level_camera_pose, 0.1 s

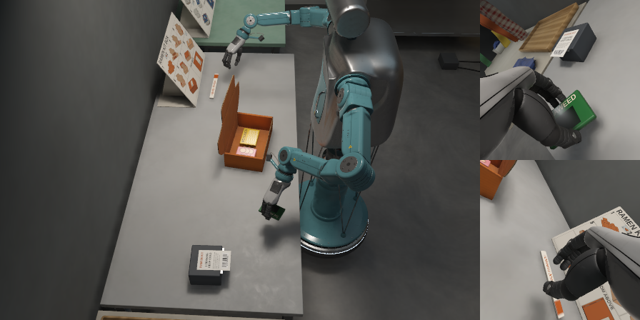R -62 1361 1795, -13 98 -12, -72 -18 -67, 32, tips 15 24 125, 21 71 125, 4 71 125. L 87 1364 936, -1 100 -2, 50 3 86, 51, tips 15 -9 124, 22 -75 126, 4 -76 125. Base. Camera 1485, -1 76 65, 100 2 0
R484840699487598488428482433032t500500500i500500500m500500500 L522841484499600498550503586051t500500500i500500500m500500500 B500500500

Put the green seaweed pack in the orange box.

L520841498499600499563501578036t501485499i500508499m500506499
